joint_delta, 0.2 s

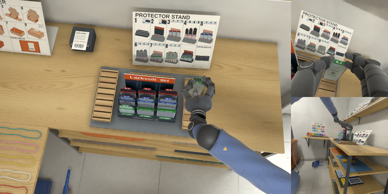R joints 123 41 -122 105 -48 -41 -134, 1015 -276 1089, 91 -13 -39, -3 -96 26, 28, tips 0 -26 176, 15 24 177, -15 25 178. Torso joints 534. Base. Camera 518 -47 2200, 36 0 -93, 1 -100 0

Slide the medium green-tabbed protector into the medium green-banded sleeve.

R531501509522456515533485t500502499i500500500m500496499 B500500500
